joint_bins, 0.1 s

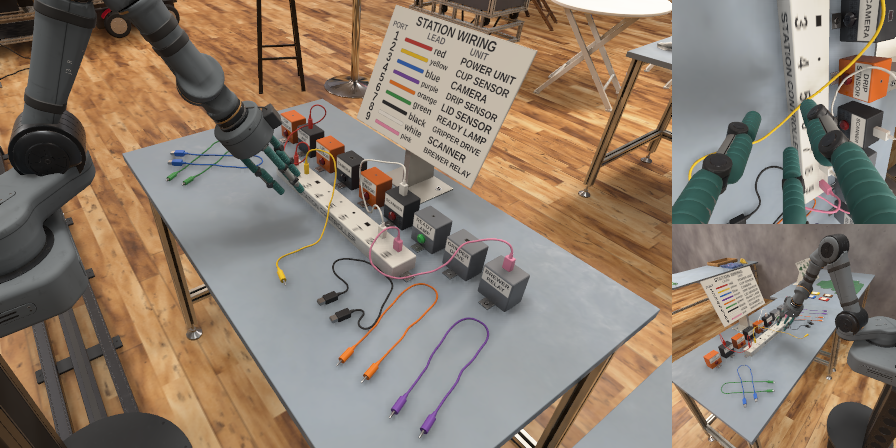R joints -39 51 18 135 -20 -5 65, 588 22 129, 51 -8 -86, 71 60 37, 45. Torso joints 752. Base. Camera 178 -742 694, 45 64 -62, 82 -57 0

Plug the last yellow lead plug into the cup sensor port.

139 115 125 126 138 145 139 90 128 128 128 128
